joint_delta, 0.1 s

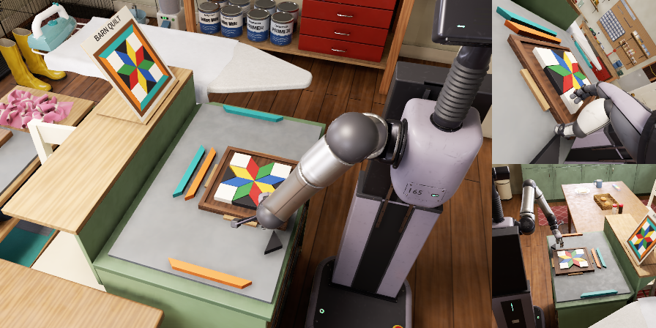R joints 134 5 -38 130 -16 -40 144, 178 -378 923, -12 -4 -99, -96 -23 13, 53, tips 12 7 105, 20 73 105, 5 72 105, -8 34 55. Torso joints 798. Base. Camera 870 -234 1846, -67 -19 -71, -27 96 0

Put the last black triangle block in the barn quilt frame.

R536449567542508548499499t500500500i500500500m500499500r500500500 B500500500
